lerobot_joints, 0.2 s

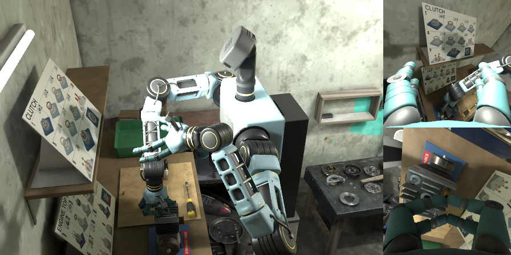R joints 99 -6 -122 86 100 -63 68, 394 59 208, 3 -9 -100, 94 34 0, 0, tips 19 -9 108, 19 8 108, -19 5 107, -19 -5 107. L joints 11 70 41 144 -80 68 -58, 384 203 640, 74 -59 -32, -54 -81 23, 112, tips 19 66 131, 19 -66 131, -19 -66 131, -19 66 131. Torso joints 866. Base. Camera 399 1167 1305, -11 -83 -55, -99 16 -3
{"right_j1.pos": 98.9, "right_j2.pos": -6.0, "right_j3.pos": -121.7, "right_j4.pos": 86.2, "right_j5.pos": 100.1, "right_j6.pos": -63.3, "right_j7.pos": 67.7, "right_grip.pos": 0, "right_thumb_x.pos": 18.6, "right_thumb_y.pos": -9.0, "right_thumb_z.pos": 108.2, "right_index_x.pos": 18.6, "right_index_y.pos": 7.7, "right_index_z.pos": 108.3, "right_middle_x.pos": -18.6, "right_middle_y.pos": 5.4, "right_middle_z.pos": 107.5, "right_ring_x.pos": -18.6, "right_ring_y.pos": -5.2, "right_ring_z.pos": 107.2, "left_j1.pos": 10.9, "left_j2.pos": 69.9, "left_j3.pos": 40.9, "left_j4.pos": 143.5, "left_j5.pos": -79.8, "left_j6.pos": 68.2, "left_j7.pos": -57.8, "left_grip.pos": 100, "left_thumb_x.pos": 18.6, "left_thumb_y.pos": 66.1, "left_thumb_z.pos": 131.0, "left_index_x.pos": 18.6, "left_index_y.pos": -66.2, "left_index_z.pos": 131.0, "left_middle_x.pos": -18.6, "left_middle_y.pos": -66.2, "left_middle_z.pos": 131.0, "left_ring_x.pos": -18.6, "left_ring_y.pos": 66.2, "left_ring_z.pos": 131.0, "t1.pos": 865.9, "forward.pos": 0.0, "left.pos": 0.0, "turn_left.pos": 0.0}

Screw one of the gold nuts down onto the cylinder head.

{"right_j1.pos": 99.6, "right_j2.pos": -6.8, "right_j3.pos": -122.6, "right_j4.pos": 85.9, "right_j5.pos": 105.7, "right_j6.pos": -62.9, "right_j7.pos": 105.3, "right_grip.pos": 0, "right_thumb_x.pos": 18.6, "right_thumb_y.pos": -2.5, "right_thumb_z.pos": 103.8, "right_index_x.pos": 18.6, "right_index_y.pos": -3.3, "right_index_z.pos": 99.3, "right_middle_x.pos": -18.6, "right_middle_y.pos": -2.9, "right_middle_z.pos": 101.1, "right_ring_x.pos": -18.6, "right_ring_y.pos": 3.0, "right_ring_z.pos": 100.9, "left_j1.pos": 11.0, "left_j2.pos": 70.1, "left_j3.pos": 40.9, "left_j4.pos": 143.3, "left_j5.pos": -79.6, "left_j6.pos": 68.1, "left_j7.pos": -57.9, "left_grip.pos": 100, "left_thumb_x.pos": 18.6, "left_thumb_y.pos": 66.1, "left_thumb_z.pos": 131.0, "left_index_x.pos": 18.6, "left_index_y.pos": -66.2, "left_index_z.pos": 131.0, "left_middle_x.pos": -18.6, "left_middle_y.pos": -66.2, "left_middle_z.pos": 131.0, "left_ring_x.pos": -18.6, "left_ring_y.pos": 66.2, "left_ring_z.pos": 131.0, "t1.pos": 864.8, "forward.pos": -0.2, "left.pos": 0.1, "turn_left.pos": 0.0}
